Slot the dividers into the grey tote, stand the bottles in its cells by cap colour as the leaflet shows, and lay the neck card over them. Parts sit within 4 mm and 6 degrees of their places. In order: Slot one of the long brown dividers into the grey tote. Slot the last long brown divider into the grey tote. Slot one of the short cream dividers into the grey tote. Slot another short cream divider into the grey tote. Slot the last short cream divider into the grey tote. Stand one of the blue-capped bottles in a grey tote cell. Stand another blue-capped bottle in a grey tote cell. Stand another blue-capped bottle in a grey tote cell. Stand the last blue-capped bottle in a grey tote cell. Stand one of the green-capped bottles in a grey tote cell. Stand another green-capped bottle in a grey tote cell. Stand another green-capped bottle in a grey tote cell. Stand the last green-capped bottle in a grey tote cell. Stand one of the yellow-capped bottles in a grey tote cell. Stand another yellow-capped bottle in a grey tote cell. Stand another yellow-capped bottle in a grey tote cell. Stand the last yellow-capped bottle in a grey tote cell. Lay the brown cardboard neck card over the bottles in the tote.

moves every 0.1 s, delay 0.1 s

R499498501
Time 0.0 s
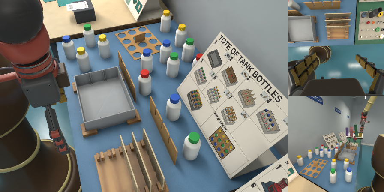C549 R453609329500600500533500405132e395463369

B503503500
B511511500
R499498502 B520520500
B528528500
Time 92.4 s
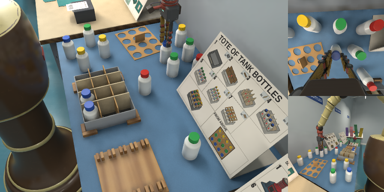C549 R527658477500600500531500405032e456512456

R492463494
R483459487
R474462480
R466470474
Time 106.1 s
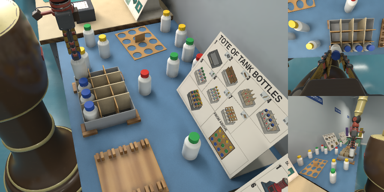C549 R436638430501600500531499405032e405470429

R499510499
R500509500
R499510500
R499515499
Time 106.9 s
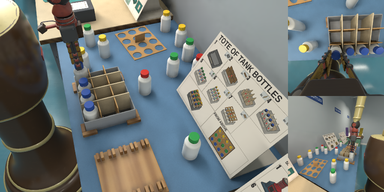C549 R437650430501600500531499405032e415479429

R498512499500500499515
R499506499500500499513
R499502500
R499500500
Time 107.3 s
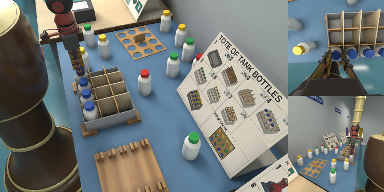C549 R437657430501600500531499405032e419485429

hold
hold
hold
hold
hold
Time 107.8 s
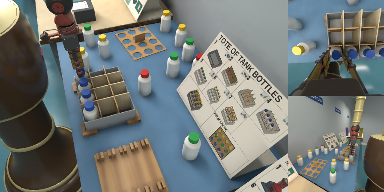C549 R436657430502600500531499405045e419485430

R500488499
R502478497500500500504
R515474488
R528478478
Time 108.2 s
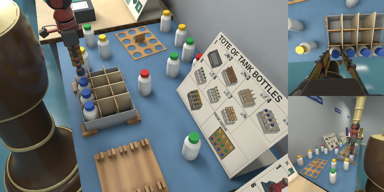C549 R437651429502600500531499405045e416481429

R539484471
R543491468
R544496467
R543498467
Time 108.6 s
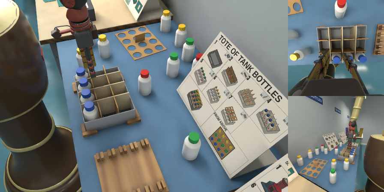C549 R454646417501600500532500405049e418478422

R542499468
R543499468499500500504
R543500468
R543500468
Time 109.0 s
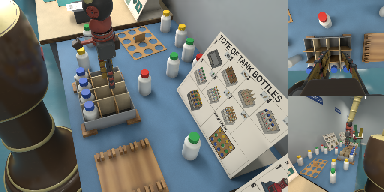C549 R475646401500600501531501405049e428485411

R542499469
R542499469
R542499469
R542500469
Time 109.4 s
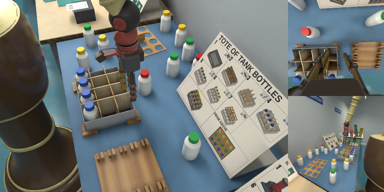C549 R493647387500600501531501405053e436492404

R542500469
R542499469
R543499469
R543499470
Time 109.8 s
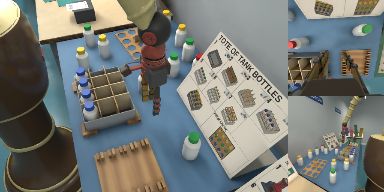C549 R512648373500600501532501405053e444502397

R542500470
R542499469
R540499471500500500500
R536499473
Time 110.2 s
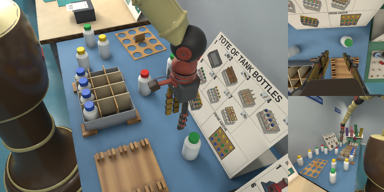C549 R528648361500600501532501405053e450511392

R527499480499500499500
R517498487
R508497495
R502497499
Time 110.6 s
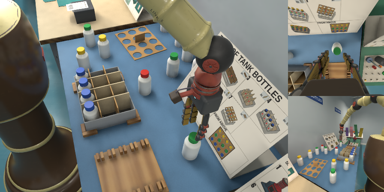C549 R539648353499600501532501405053e456523387

hold
hold
R499499500
hold
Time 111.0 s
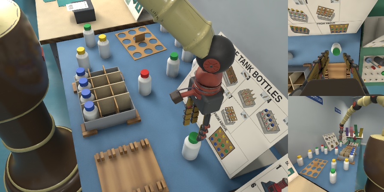C549 R539648353500600500532500405053e456524387

hold
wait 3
R498497502
hold
R498497502
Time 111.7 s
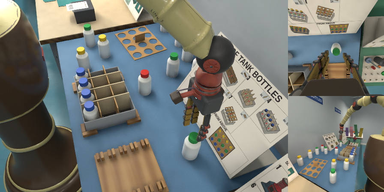C549 R539648353500600500532500405053e456523387

hold
hold
hold
R499504500
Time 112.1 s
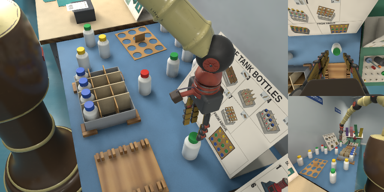C549 R539648353500600500532500405053e456523387

R500510500
R499515500
R499515500500500500471
R499514500
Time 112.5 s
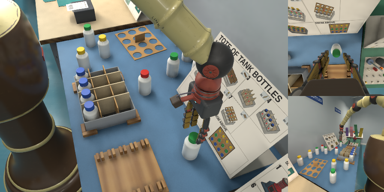C549 R539655353499600500532500405053e457528387

R499511500
R498506501
hold
hold
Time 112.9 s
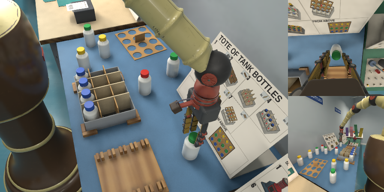C549 R539658353500600500532500405037e458531387

hold
R499498500
Re497515501
Re497515502
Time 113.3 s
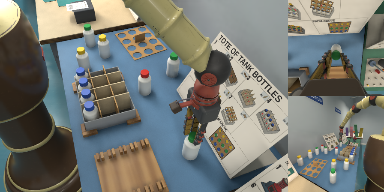C549 R540658353500600500532500405032e458532387

hold
hold
R498486501
R494475503
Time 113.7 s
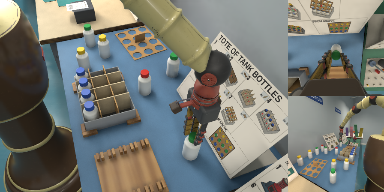C549 R539657353500600500532500405032e457531387

R481467509
R464470517
R455472522
R452476524
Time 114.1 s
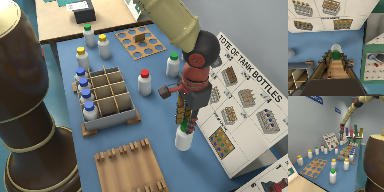C549 R527645359501600500532499405032e448512391

R451480524
R451482524e475468513
R451483524e473470514
R450482524e472472514
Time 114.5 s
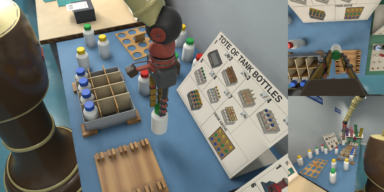C549 R507638369501600500532499405032e436495397

R449482524
R449483524
R450485524
R450486524
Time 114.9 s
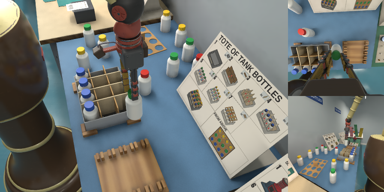C549 R486631380501600500532499405032e422482404

R451490524
R454495522
R466503516
R480507510
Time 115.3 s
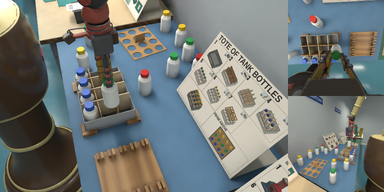C549 R468629389501600500532499405032e411475409

R491506505
R497503502
hold
R498498500
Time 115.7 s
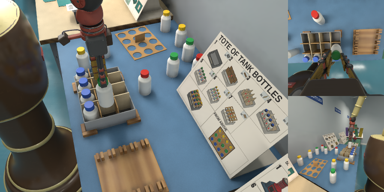C549 R467632390499600500532500405032e411476409

hold
hold
hold
hold
hold
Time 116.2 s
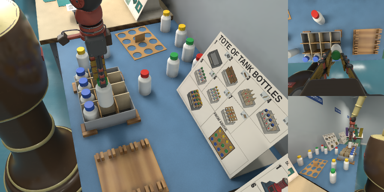C549 R466631390500600500532500405032e411476409

hold
R499499500
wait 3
R499503501500500499500
R499507501
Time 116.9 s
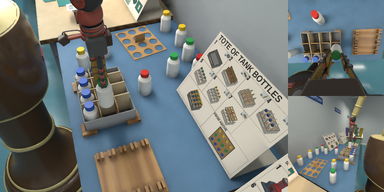C549 R466632390500600500532500405032e412476409

R499510500501500499500
R499509500
R499509500
R499509501
